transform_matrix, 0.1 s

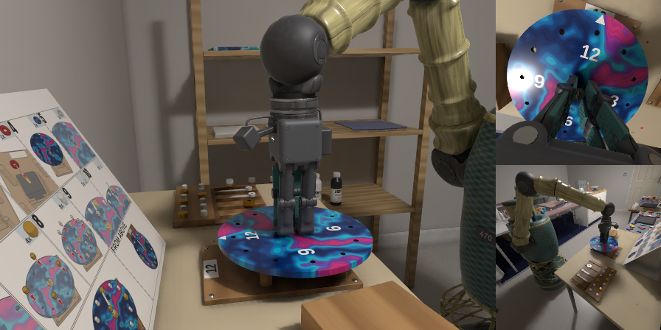R 710 134 77, -1 -1 -100, -10 -99 1, 15. Camera 889 598 284, -23 -94 -25, -97 24 -2
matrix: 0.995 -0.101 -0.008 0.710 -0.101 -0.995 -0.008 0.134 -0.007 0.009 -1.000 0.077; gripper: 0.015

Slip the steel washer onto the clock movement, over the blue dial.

matrix: 0.995 -0.101 -0.005 0.710 -0.101 -0.995 -0.008 0.134 -0.005 0.009 -1.000 0.075; gripper: 0.014
